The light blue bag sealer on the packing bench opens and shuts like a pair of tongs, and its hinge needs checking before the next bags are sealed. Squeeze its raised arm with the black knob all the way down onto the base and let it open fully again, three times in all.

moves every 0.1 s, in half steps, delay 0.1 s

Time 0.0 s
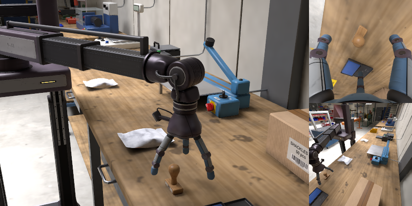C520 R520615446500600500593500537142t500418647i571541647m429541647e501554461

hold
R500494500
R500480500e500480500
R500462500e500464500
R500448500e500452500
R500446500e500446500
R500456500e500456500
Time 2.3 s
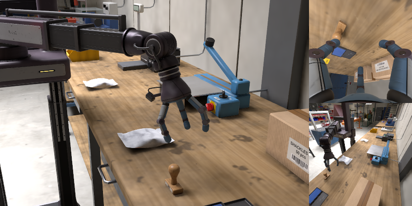C520 R524599472536591478584479550097t500440647i547527647m453527647e479543502

R508454612480484463500t500508500i490494500m510494500
R508452617484484466500t500508500i490494500m510494500
R509454619486482469500t500508500i490494500m510494500
R510462623489482474500t500509500i489494500m511494500
R511470625491480482500t500512500i489494500m511494500
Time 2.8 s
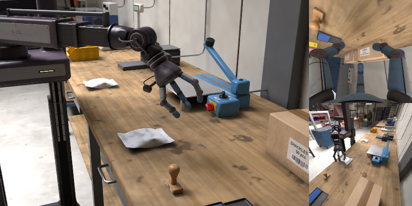C520 R527589497561574472570467563067t500452647i533519647m467519647e466543527

R510482628495480489500t500512499i489493499m511493499
R513490628499480494500t500513499i489493499m511493499
R511496629500480496500t500513500i489493500m511493500
R513496628501478497500t500512500i489494500m511494500
R511498629499478498500t500511500i490494500m510494500
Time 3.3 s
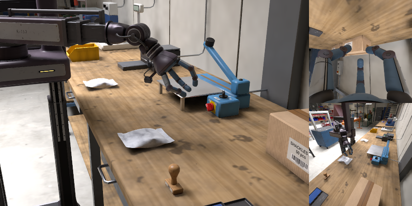C520 R529585526570569479557464574031t500471647i518510647m482510647e462543547

R513498628500478500500t500512500i495497500m505497500
R513498628502478499500t500512500i496498500m504498500
R513498628501478497500t500507500i498499499m502499499
R513498628501478497500t500506497i488494494m512494494
R513498628501478497500t500502500i499499500m501499500
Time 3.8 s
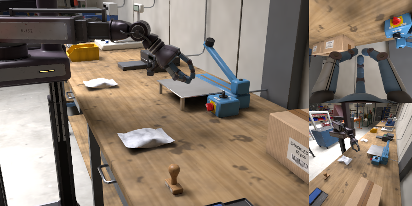C520 R532585555573568491544464582008t500486647i510505647m490505647e462543565

R515496627501478497500t500504499i496498498m504498498
R515494627500478496500t500510495i488494492m512494492
R515488627500478493500t500500501i502502501m499502501
R516482626502478487500t500501500i497499499m503499499
R516474626502478485500t500500501i498500500m502500500
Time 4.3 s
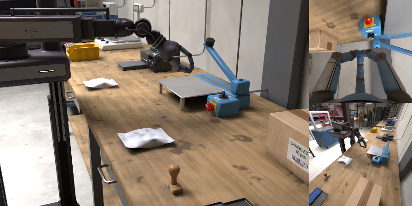C520 R535583584576565503529463588001t500490645i507503645m493503645e464543582

R515470624503480482500t500500501i502502501m498502501
R515466624504480479500i502502501m498502501
R514462623504480476500
R513458621504480476500
R512456619506482475500
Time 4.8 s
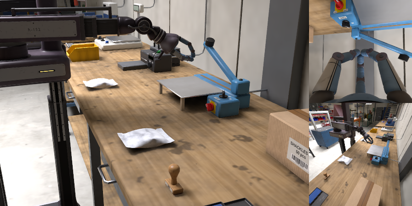C520 R538576612583553516509458590004t500490647i509505646m492505646e463543598

R512452619506482475500
R514452618508482474500
R512454615509482476500
R511456610508484479500
R508462598507486481500
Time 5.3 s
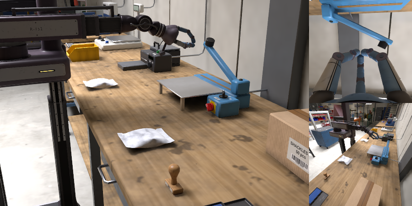C520 R541565638588537530490454588004t500490647i509505646m492505646e463543613

R506466583507488484500
R504474561504490488500
R503482543504494491500
R500490523
hold
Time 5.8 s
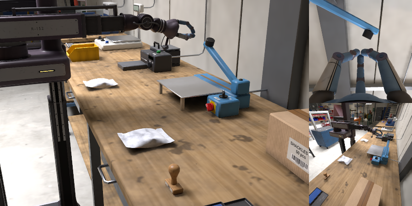C520 R542559654589526537479452585004t500490647i509505646m492505646e465543621

R499498503
hold
hold
R516500507
R534500514
R562500525
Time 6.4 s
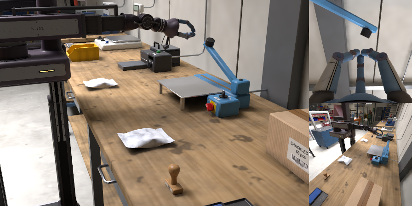C520 R545559656589526538478452585004t500490647i509505646m492505646e467543623

R582500534
R595500540
R593504541498498501500
R571512536499498506500
R545522531496498509500
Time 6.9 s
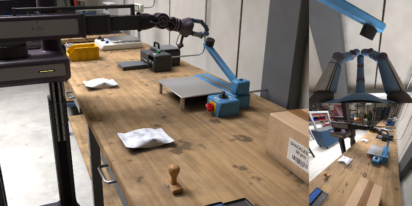C520 R563559664588527538478452585004t500490647i509505646m492505646e486543631

R520530525495498515500
R505534523493498516500
R497540523493498519500
R492544526489496521500
R492558533486496527500
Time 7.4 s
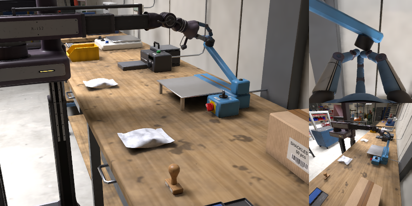C520 R565567669584539538483454587003t500490647i499506642m488506648e491543636

R495572541483494534500i510501505
R497580542482496539500i512502506
R499580540481496542500i512501505
R501580537481496545500i513500505
R502576534481496545500i512499504
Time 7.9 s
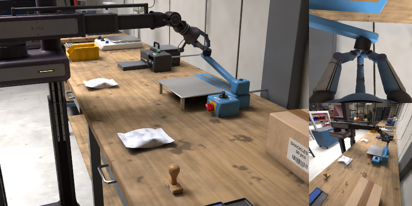C520 R563583676568565533491462592003t500492646i505507645m490506647e499543645

R504570530479496543500t500497501i513499504
R505562527481498542500t500496502i513498504
R506552522483498537500i513498504
R506542517485500533500t500495503
R506532513489500523500i513499505
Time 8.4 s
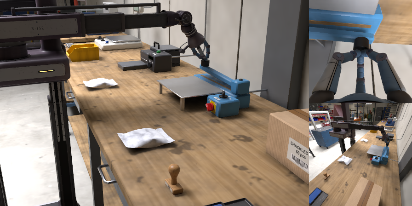C520 R563595680546586523499474597002t500492645i507505646m491505647e513543655

R504524510493500519500t500494504i514499505
R502514508496498512500
Rt500493504i514500505
Ri515500505
Rt500491505i516500505
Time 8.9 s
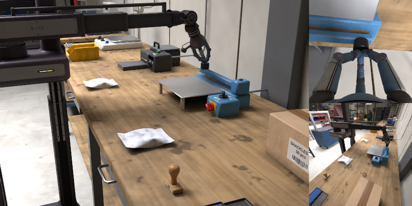C520 R563597680540590520500478598001t500493645i507505645m491506647e517543657

Rt500490505
Rt500489505i517500505
R501502506503500498500t500488506
R500496504505500492500i517500506
R498486501508500483500t500487506i518500506
R498476497511502477500
R499464491516502469500t500488504
R499456487519502465500t500489504
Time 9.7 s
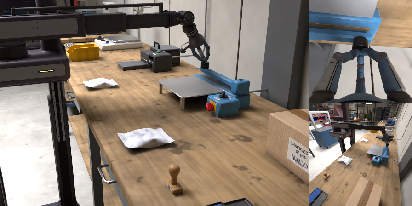C520 R563594680549584525498473596004t500490647i509503646m491506647e509543653

R498448482519502462500t500489504i515503506
R501442478519502462500i515504506
R503438475519502462500
R507434472517504463500t500494502
R508432467517504463500t500496502i516503505
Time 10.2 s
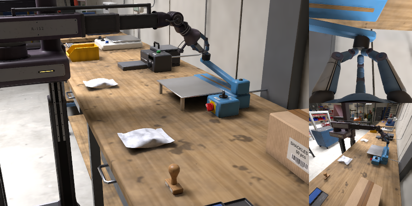C520 R563581676570562535490461591008t500484649i508505647m491505647e497543643

R511432465517504463500t500498501i517502505
R511438465514504466500t500501500
R511446468512506469500t500505498i519500505
R510456475509504476500t500507497i520499505
R509464480507504481500t500506497i520498505
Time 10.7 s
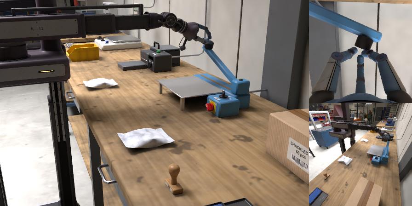C520 R565566669584538538482453587008t500485649i507508647m491505647e490543635

R508470486505502485500
R505476490504502488500t500502499i517497503
R502492496500500496500i510497502
R499508503498500504500i505497500
R497522511495498510500i501495499
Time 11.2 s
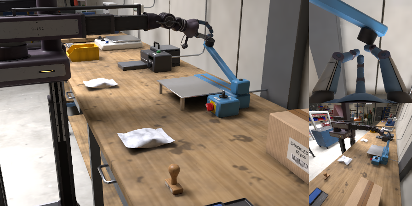C520 R566562666587530538479452585013t500490647i521506651m491505647e489543633

R497530518492498514500i500496499
R497542525489498521500i502497500
R495554531487496524500i507497502
R497566537485496533500
R499574540483494537500i514497504
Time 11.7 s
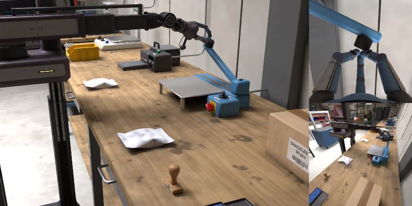C520 R564569671582543538483455588003t500490647i503505645m490505647e492543638

R501580539480496540500i516497505
R504578537478496541500i518497505
R505576532479498543500i518497505
R506570529479498543500
R507564524478498541500t500498501i518498505
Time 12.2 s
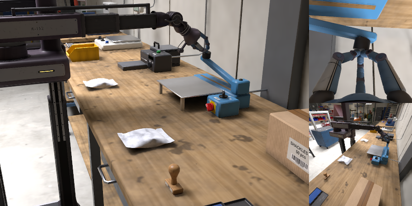C520 R563586677564570532493464593002t500491646i506505645m491505647e503543648

R506556522479498539500
R506546517483498534500t500497502i517498505
R507536515487498529500t500496502i518499505
R506528510490498522500t500496503
R505522509492500517500t500495503
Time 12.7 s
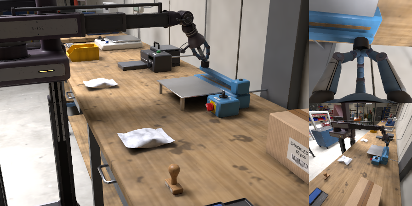C520 R563596680544587522499475597002t500492645i508504645m491505647e515543656

Ri518500506
R503510505499500506500t500494503
hold
Rt500493504i518500506
Rt500492505i519500507
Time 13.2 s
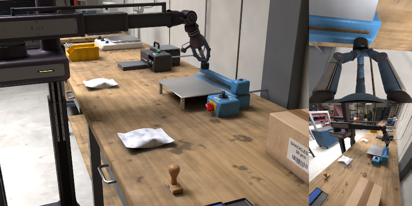C520 R563597680540589520500478598001t500493645i508504645m491506647e517543657

R503506505t500491505i519501507
R503502505502500499500t500490505i520501507
R502496503505500492500t500489505
R501486502508500483500t500488505
R500476496511500477500t500488505i520502507
R499464491514502470500
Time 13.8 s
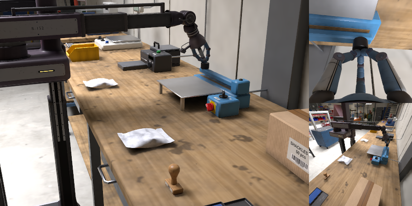C520 R563596681545586523499475597003t500491646i509503646m491506647e512543655

R499456487519502465500i520504507
R498448482519502462500t500490504
R501442478519502462500i519505507
R501438476519502462500i519505507
R505434474519504462500t500495501
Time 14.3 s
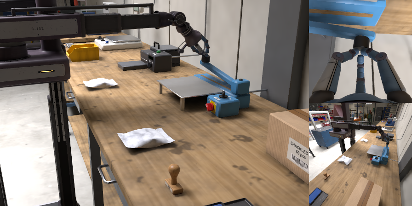C520 R563584677566567533492463593008t500485649i509505647m491506647e499543645

R507432470518504461500t500498500
R510432466516506462500t500501499i520503505
R511438465514504466500t500505498
R512446469513504471500t500507498
R510456475510504478500t500506498i521500504
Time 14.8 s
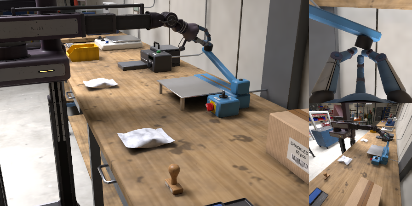C520 R564569670582542538483454587009t500484649i508508648m491506647e491543636

R507464481507504481500
R506470487504502483500t500502499i520499504
R505476490503502486500i518498503
R502492496501500494500i511499502
R499508506498500504500i505498500
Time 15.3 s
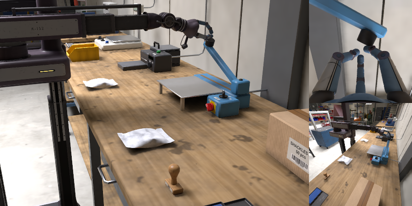C520 R566561666587530538479452585014t500489647i523506651m491506647e489543633

R497524514495498510500i501496499
R497532518492498514500i500496499
R497542525491498520500i502498500
R495554531490496525500i507499502
R497566537487496532500
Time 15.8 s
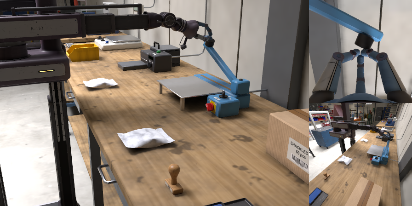C520 R564567669584539538482454587003t500490647i505505645m491505647e491543636

R497574542483494537500i514499505
R499578540479496539500i517498506
R502578538478496541500i518498506
R505576535478496541500i518499506
R506572529479496543500
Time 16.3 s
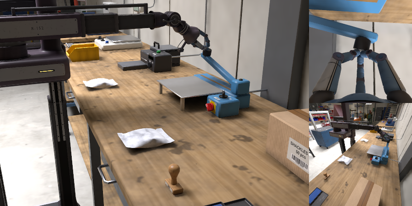C520 R563582676568565533491462592003t500490646i506505645m490505647e500543646

R506564525480498540500i518499506
R508556521483498537500t500498501
R507546519484500531500i517499505
R507536515488500526500t500497502i517499505
R506528510490500522500i518500505
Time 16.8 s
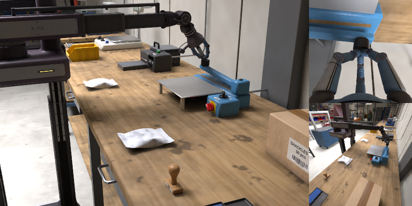C520 R563594680548584524498473596002t500492645i508504646m491505647e512543655

R505520509492500517500t500496502i518501506
R504514507
Rt500495503
hold
Rt500494503i519502506
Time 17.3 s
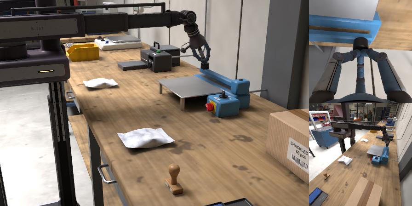C520 R563597680541589520500478598002t500492645i508504645m491505647e516543657

Rt500493504
R503506505i519502507
R502500503503500498500t500492504
R501494502506500491500i520502507
R500484500511500484500t500491504i520503507
R500472496513500476500
R499460491516500469500t500491504
R499452487517500463500i521505507
